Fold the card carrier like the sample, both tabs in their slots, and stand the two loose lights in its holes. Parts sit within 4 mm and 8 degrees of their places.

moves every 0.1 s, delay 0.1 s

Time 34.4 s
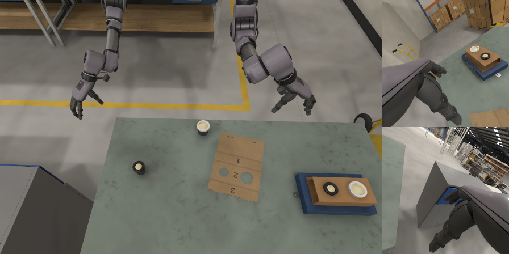C556 R382697407501599485436489424096t515488623i526605624m505606625r484606622l460602603e412627509 L586653372501600490400501502096t515512623i526395624m505394625r484394622l460398603e549628455

hold
Lm500502500
Lm500519499r501511501l500502501
Lm500544485r504542494l505524507
Lm500554462r505562467l511553495
Li500501500m500539457r503548448l512559467
Lm500516471r501520459l507535454
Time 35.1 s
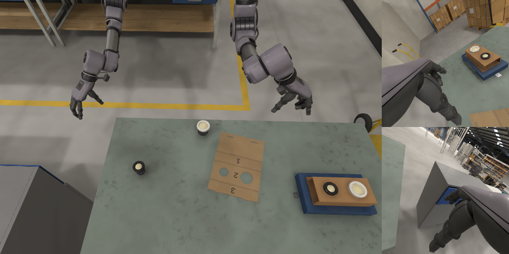C556 R382697407501599485436489424096t515488623i526605624m505606625r484606622l460602603e412627509 L586653372501600490400501502075t515512623i526395624m505449598r489452600l470442605e549628455

Lr500503479l501508468
Li500499500m500501494r500500492l499498486
Li500501501m500500495l500499494
R502500493501499500500 L498499498t500497501i499508501
R505499483503497499500 L496496494498501501500t500493501i499512501
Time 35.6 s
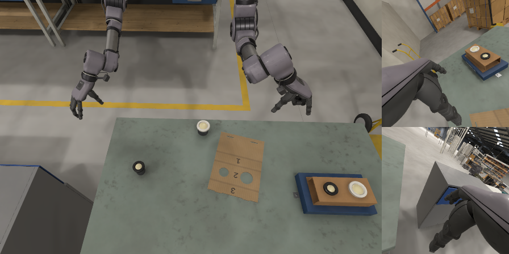C556 R382697407501599485436489424096t515488623i526605624m505606625r484606622l460602603e412627509 L586653372501600490400501502071t515512623i526395625m505457575r489460567l473462561e549628455

R512496469505494497500 L493493488497502501500t500490501i499512500
R519493458506490496500 L490492485496502501500t500490500i499510495
R524489452506486495500 L488491483495502502500t500490498i499510491
R527487454505485495500 L487490483495503502500t500490493i499509487
R530485458504484494500 L487490483495503502500t500490489i499509489
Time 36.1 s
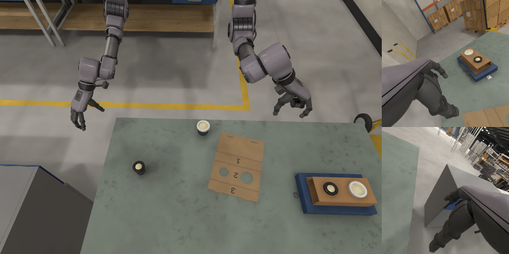C556 R392694388509599495450501414096t515488623i526605624m505606625r484606622l460602603e416631488 L581649365498599484400499505044t515496623i524417618m505457574r489460566l473462560e545627451

R531482459502482494500 L487490483495503502500t500490487i500504494
R531479462501481495500 L487489483495503502500t500493495i500500499
R530477465500482495500 L487489484495503501500t500493501i499507497m500500499r500500498l500500498
R530476468498482495500 L488488485495503501500t500500498i500501499m500500501r500500499l500501500
R530475470497482496500 L487488485495503502500t500500498i500501500m500500501
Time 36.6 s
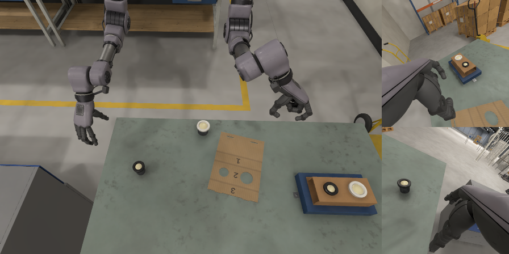C556 R409683368519598503480507402096t515488623i526605624m505606625r484606622l460602603e420630468 L574643356494597475401497511026t515483613i523427609m505457574r489460565l473462559e540625446

R530474472496482496500 L487488485495502502500t501493497i500506499m500500498r500500499l500500499
R529472473496482496500 L487487484495502502500t500501498i500499500m500500499r500500501l500499500
R528471475495481496500 L486487485495503502500t500502499i500499500
R527470476494482497500 L487487485495503501500t499503499i500495501m500500501l500500501
R526471479494483497500 L487487486495503501500
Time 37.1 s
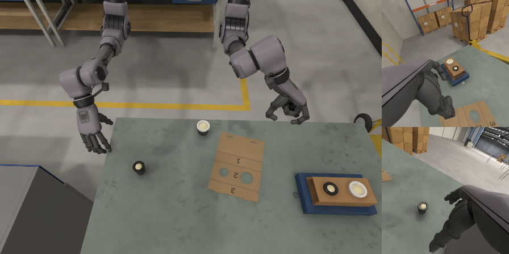C556 R425669354524597503515499401096t515488623i526605624m505606625r484606622l460602603e424626454 L567636347490594467401495517026t516483609i523426609m505457573r489460566l473462559e535622442

R526469480493483497500 L487486486495503501500
R525469482492483498500 L487485486495502501500
R524469484492483498500 L487486487495502502500
R523468485492483498500 L487486488495503502500
R523468486491484498500 L487485488495503501500
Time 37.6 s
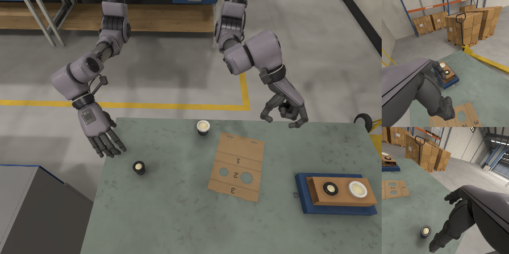C556 R438652343528596498545485412096t515488623i526605624m505606625r484606622l460602603e426621442 L560629340486590459402495521027t515483609i524424610m505457574r489460566l473462560e531619438

R522468488490484498500 L487485488495503501500
R522467488490484498500 L487485488495503501500
R521467489490484499500 L487484487495503501500
R521467491489484499500 L487484488496502501500
R520466492489485498500 L487484489496502501500
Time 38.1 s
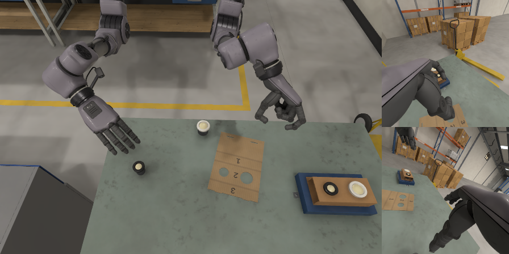C556 R450635337532594489568469433096t515488623i526605624m505606625r484606622l460602603e429615433 L553620333482586452404495527027t515483609i524424610m505457574r489460566l473462560e526615434

R520466493489485498500 L487483489495503501500
R517472495490487499500 L489486491495503501500
R513478497492490499500 L491489494
R507487498496494499500 L495493496498501501500
R503494499498498500500 L498497498
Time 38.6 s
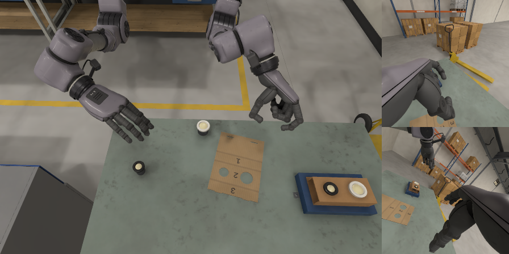C556 R459620334537591481580459456096t515488623i526605624m505606625r484606622l460602603e430610427 L547613328479583447405496531027t515483609i524424610m505457574r489460566l473462560e523613432

hold
hold
hold
Rt507504501i500503499m500501500
Rt537527501i501509496m500509499r500504499
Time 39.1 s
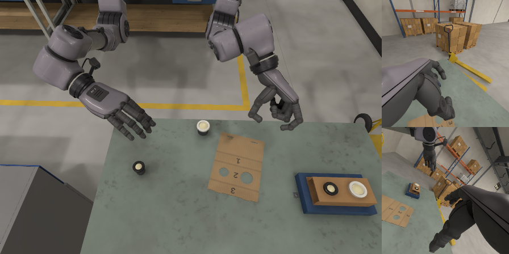C556 R460619334537591480580458458096t517489624i526606624m505607625r484606622l460602603e431610427 L547612328478582447405495531027t515483609i524424610m505457574r489460566l473462560e523613432

Rt557557487i503525486m500522495r499514495l499505497
Rt548581466i504532477m500538483r497528485l498510493
Rt508585454i503528476m500534480r497530480l496516486
Rt484558466i502514486m500520484l496516484
Rm500508492r499510491
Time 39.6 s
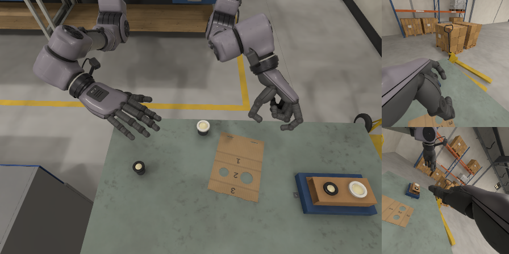C556 R460619334537591480580458458037t570593580i530640601m505650605r480640602l457617592e431610427 L547612328478582447405495531027t515483609i524424610m505457574r489460566l473462560e523613432

Rt487509496i500503496r500504495l499505494
Rt492505498
Rt496503498r500501499 B499496502
B497485506
B494470512
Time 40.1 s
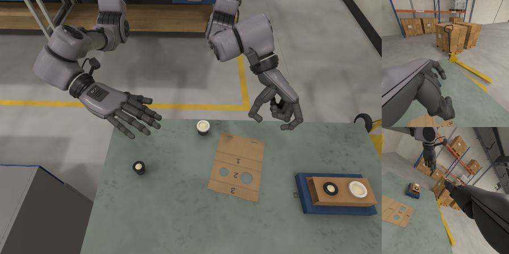C556 R459619334538591480581458459028t556604574i530640601m505653602r480645597l456620589e429610427 L546612328479582447405496531027t515483609i524424610m505457574r489460566l473462560e521613432

Rt501500500 B492456518
R498500500 B490447523
B489443524
Rt499500500 B489442524
Rt498501500 B490446522
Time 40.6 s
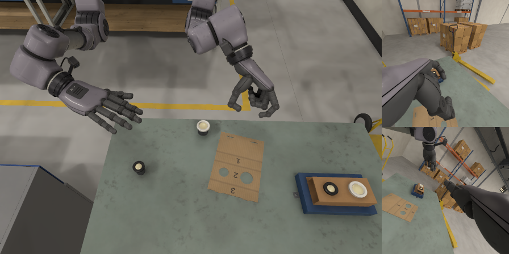C556 R446619337539591483583458464028t558603574i530640601m505653602r480645598l456620589e412609428 L533612338483582445403495524027t515483609i524424610m505457574r489460566l473462560e504613439

B492456519
Rt499500500 B494469514
B497485507
hold
hold
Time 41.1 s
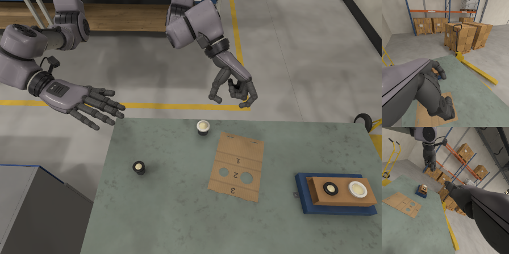C556 R436619339539591485585458469028t556604574i530640601m505653602r480645598l456620589e396609427 L523613344485582444402495519027t515483609i524424610m505457574r489460566l473462560e487613444

hold
Rt499501500
hold
hold
hold
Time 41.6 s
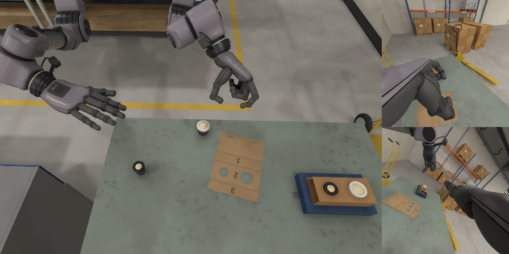C556 R437619339540591485585458469027t556604574i530640601m505653602r480645598l456620588e396609427 L524612344485582444402495519027t515483609i524424610m505457574r489460566l473462560e487613444

R500502500t501499500 L500502500
R500506500e500506500 L500507500e500506500
R500512500t500500501e500512500 L500512500e500512500
R500516500e500517500 L500515500e500517499
R500517500t499501500e500519500 L500517500e500519499
R500522500e500522500 L500522500e500522501
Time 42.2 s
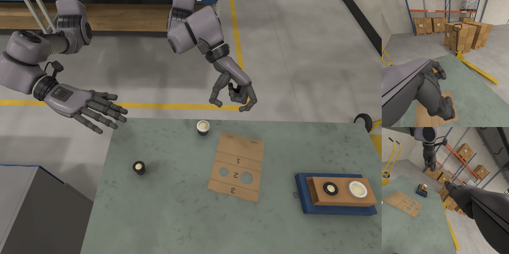C556 R437623339540591485585458469028t556604575i530640601m505653602r480645598l456620588e396614427 L524617344485582444402495519027t515483609i524424610m505457574r489460566l473462560e487617444

R500526500e500523501 L500526501e500523502
R500526500t501499500e500522501 L500526500e500523502
R500524500e500522501 L500525500e500522501
R500522500t501500500e500522501 L500522500e500522500
R500521500t500501500e500522500 L500520500e500521500
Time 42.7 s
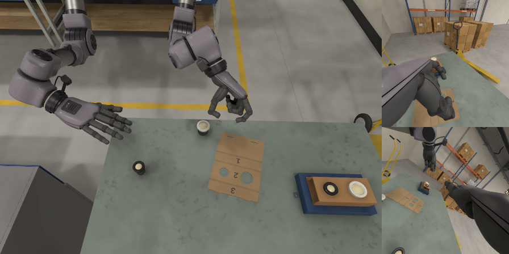C556 R437636339539591485585458469028t556604574i530640601m505653602r480645598l456620588e396626428 L524630344485582445402495519027t515483609i524424610m505457574r489460566l473462560e487629445

R500521500e500522500 L500521500e500521500
R500520500e500521500 L500520500e500520499
R500521500t501499500e500521500 L500521500e500521500
R500520500t501500500e500521500 L500520500e500520499
R500521500t499500500e500521500 L500522500e500521500
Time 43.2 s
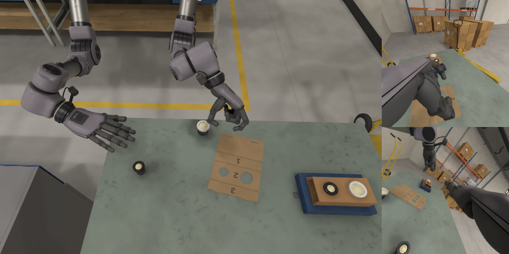C556 R437648339540591485585458469028t556604574i530640601m505653602r480645598l456620588e396637428 L524641344485582444402495519027t515483609i524424610m505457574r489460566l473462560e487640445

R500521500e500521500 L500521500e500521500
R500520500t499500500e500521500 L500520500e500520499
R500521500e500521500 L500521500e500521500
R500520500i500503496e500521500 L500520500e500521500
R500522500e500521500 L500521500e500521500
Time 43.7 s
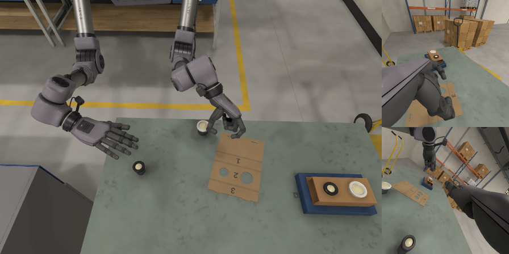C556 R437660339540591485585458469028t555604574i530640601m505653602r480645598l456620588e396650428 L524654344485582444402495519027t515483609i524424610m505457574r489460566l473462560e487654445

R500521500e500521500 L500520500e500521500
R500521500e500521500 L500521500e500521500
R500521500e500521500 L500521500e500521500
R500521500e500521500 L500522500e500521500
R500521500e500521500 L500521500e500521500
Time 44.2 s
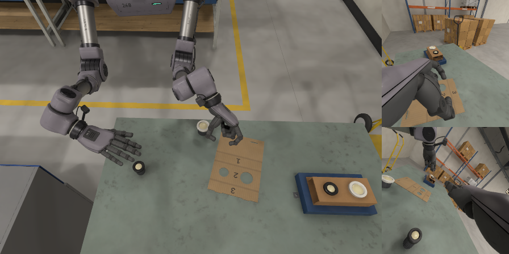C556 R437670339540591485585458469028t555604574i530640601m505653602r480645598l456620588e396659428 L524664344485582444402495519027t515483609i524424610m505457574r489460566l473462560e487663445

R500520500e500521500 L500520500e500520499
R500520500e500521500 L500520500e500520499
R500520500e500521500 L500520500e500521500
R500520500e500521500 L500521500e500521500
R500521500l500500499e500521500 L500521500e500521500
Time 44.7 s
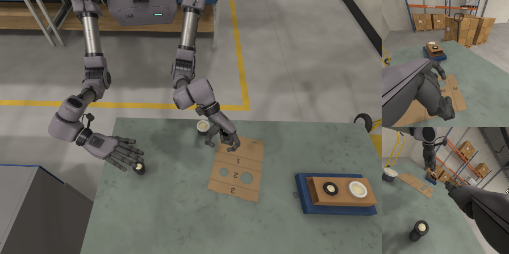C556 R437681339540591485585458469028t555604574i530640601m505653602r480645598l456621587e396671428 L524675344485582444402495519027t515483609i524424610m505457574r489460566l473462560e487674445

R500520500e500521500 L500520500e500521500
R500518500l500500499e500521499 L500518500e500520499
R500513500l500500499e500518498 L500513500e500517497
R500509499l499503496e500512499 L500509500e500512498
R500505500 L500505500
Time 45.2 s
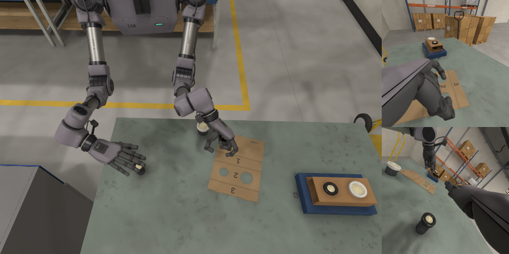C556 R437691339540591485585458469028t555604574i530640601m505653602r480645598l457618590e396681427 L524685344485582444402495519027t515483609i524424610m505457574r489460566l473462560e487685444

hold
hold
hold
hold
L500508499505500499500
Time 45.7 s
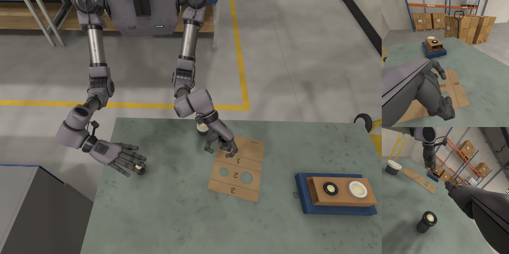C556 R437692339540591485585458469028t555604574i530640601m505653602r480645598l456619589e396683427 L524686344485582444402495519027t515483609i524424610m505457574r489460566l473462560e487686444

L500515498510499497500
L500521497514499496500
L500525497517499496500
L501528498519498495500
L500528497519498495500
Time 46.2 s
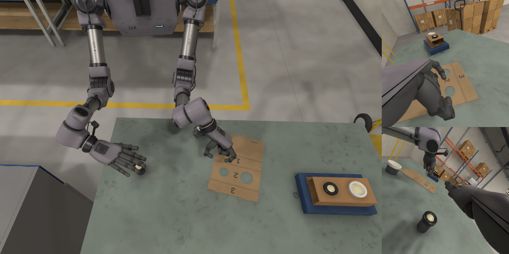C556 R437692339539591485585458469028t555604574i530640601m505653602r480645598l456619589e396683427 L524696343491593464401497517027t515483609i524424610m505457574r489460566l473462560e488682440

L500528497519498495500
L500527497518499496500
L500524497515499496500
L500520498512499497500
L500512499507499498500
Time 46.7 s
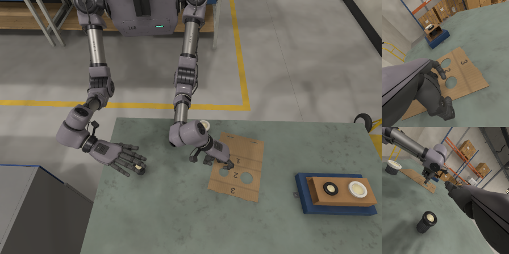C556 R437692339539591485585458469028t555604574i530640601m505653602r480645598l456620589e396683427 L525710343500600495401501513027t515483609i524424610m505457574r489460566l473462560e491673430

hold
L500500500501500500500
hold
hold
L499507500
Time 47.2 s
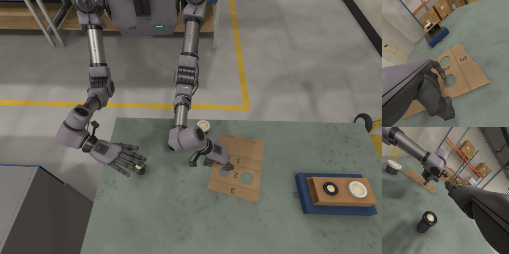C556 R437692339540591485585458469028t555604574i530640601m505653602r480645598l456620589e396683427 L525712343501600500401501513027t515483609i524424610m505457574r489460566l473462560e491669428

L499514500
L499515500500501500500
L500512500
L500510500
L500507500
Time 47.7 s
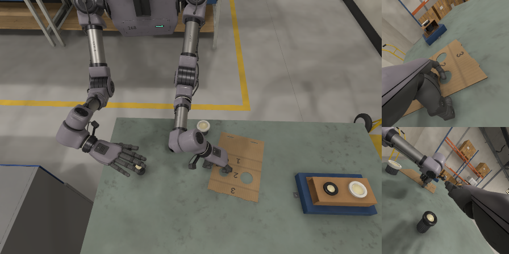C556 R437692339540591485585458469028t555604574i530640601m505653602r480645598l456620588e396683427 L524718343501600500401501513027t515483608i524425609m505457574r489460566l473462560e491670428

L500505500t501500500
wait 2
L500504501t501495501i500503501
Lt500492501i499506501
Lt500489501i499509501
Lt500493501i499505501
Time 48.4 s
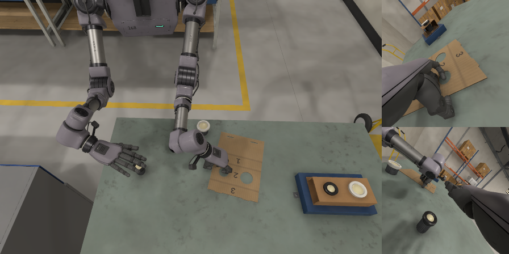C556 R437692339540591485585458469028t555604574i530641601m505653602r480645598l456620588e396683427 L525718343501600499401501513022t515479608i523428609m505457574r489460566l473462560e492670428

Lt501498500i500503499m500500499r500500499l500500499
Lt501494498i499506497m500500497r500500497l500500497
Lt501491497i499509496
Lt501495499i500505498m500500497r500500497l500500497
L500501502500500500500t501493499i500507498m500500497r500500497
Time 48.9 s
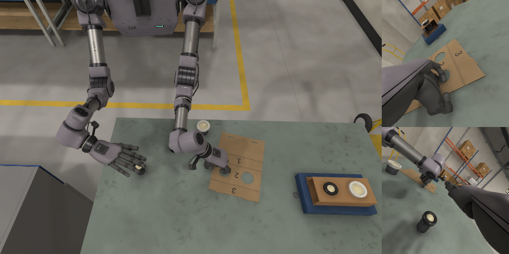C556 R437692339540591485585458469028t555604574i530641600m505653602r480645598l456620588e396683427 L524719343501600500401501513013t515473607i523434608m505457571r489460564l473462557e492670428

Rl500502497 L500497502499500500500t501492499i499508498m500500497r500500497l500500498
L500493502497500501500t501492498m500500497r500500497l500500498
L500490500495500502500t501491497i499509496m500500497r500499498l500499498
L500490500494500502500t502490496i499510495m500500497r500499498l500499498
L500489500493500501500
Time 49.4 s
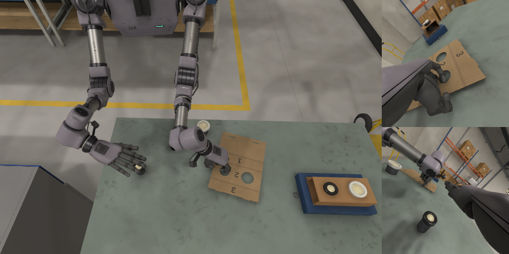C556 R437692339540591485585458469028t555604574i530641600m505653602r480645598l456620588e396683427 L524716343499600495401500513012t515473608i523434610m505457566r489459559l473462553e491673431

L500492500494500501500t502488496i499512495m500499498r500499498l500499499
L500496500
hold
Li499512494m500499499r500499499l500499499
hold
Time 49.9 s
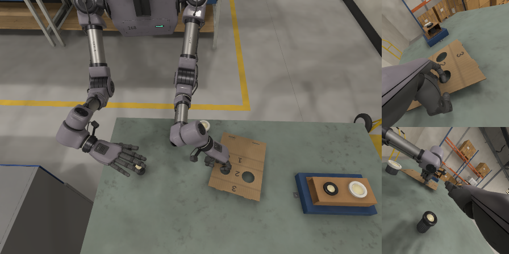C556 R437692339540591485585458469028t555604574i530641600m505653602r480645598l456620588e396683427 L524713343498599488401499513013t514473609i523435610m505455563r488458557l472460552e491675433

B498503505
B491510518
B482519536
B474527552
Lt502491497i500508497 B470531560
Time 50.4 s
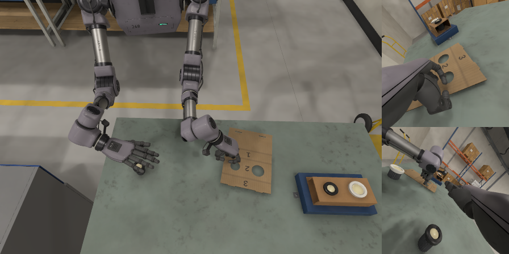C556 R452692343540591488587458475028t555604574i530641600m505653602r480645598l456620588e403683429 L539713354499599488400499506001t516465606i522444606m505455563r488457556l472460551e497675439

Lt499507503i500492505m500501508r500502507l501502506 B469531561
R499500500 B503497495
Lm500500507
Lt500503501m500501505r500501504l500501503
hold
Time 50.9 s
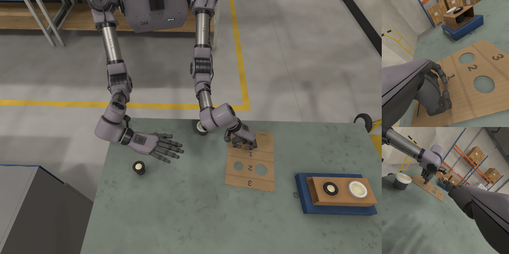C556 R460689344540591488589459480028t555604574i530641600m505653602r480645598l456620588e413682431 L546712358497599486400498501008t515469608i522437610m505456572r489460564l473462558e506675448

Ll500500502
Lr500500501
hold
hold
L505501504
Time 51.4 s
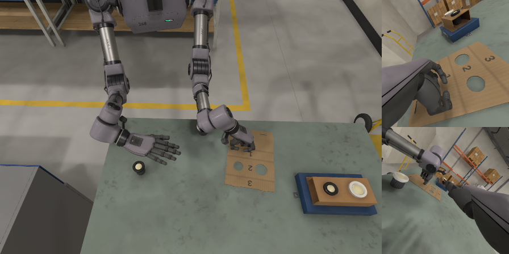C556 R466692348541591490588458480028t555604574i530641600m505653602r480645598l456620588e414683431 L552713364499599488400499501008t515470608i522437610m505457574r489460566l473462560e507675449

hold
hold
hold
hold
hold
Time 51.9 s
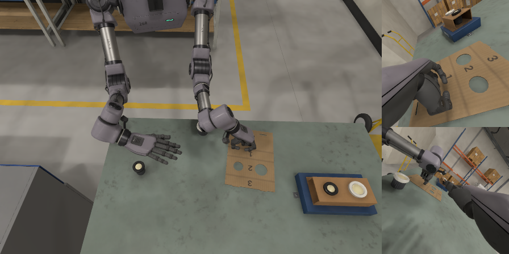C556 R466692349541591490588458480029t555604574i530641600m505653602r480645598l456621588e414683432 L553713364499599488400499500008t515470608i522437610m505457574r489460566l473462560e508675449

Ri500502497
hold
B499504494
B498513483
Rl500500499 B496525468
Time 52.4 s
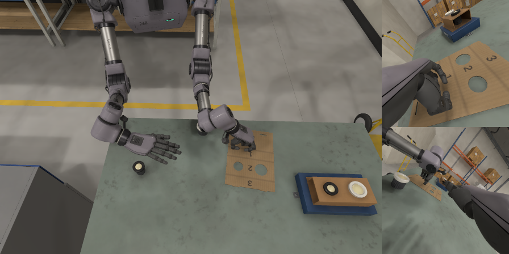C556 R465692349541591489588458478028t555604574i530640601m505653602r480645598l456621587e415683433 L551713363499599488400499502008t515470608i522437610m505457574r489460566l473462560e508675449

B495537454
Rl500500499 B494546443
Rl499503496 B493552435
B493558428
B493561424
